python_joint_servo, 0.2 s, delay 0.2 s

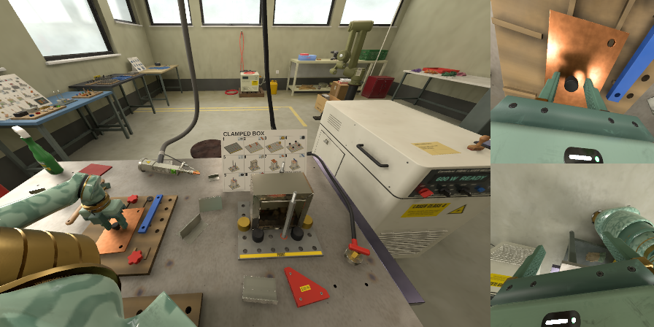R joints 49 120 -53 129 -101 84 -74, 267 -480 252, -1 0 -100, -91 42 1, 110. L joints 126 124 -132 91 -132 87 -10, 177 651 47, -1 0 -100, 64 -77 0, 46. Torso joints 310. Base. Head 33 37. Camera 149 48 610, 67 44 -60, 55 -84 0
right.servo_j([0.849, 2.087, -0.921, 2.256, -1.766, 1.461, -1.295])
right.gripper.move(0.110)
left.servo_j([2.197, 2.163, -2.304, 1.596, -2.298, 1.511, -0.174])
left.gripper.move(0.046)
torso.move(0.310)
base.move(0.000, 0.000, 0.000)
head.move(0.580, 0.646)

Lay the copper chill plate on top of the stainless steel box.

left.servo_j([2.197, 2.171, -2.301, 1.602, -2.302, 1.503, -0.171])
left.gripper.move(0.012)
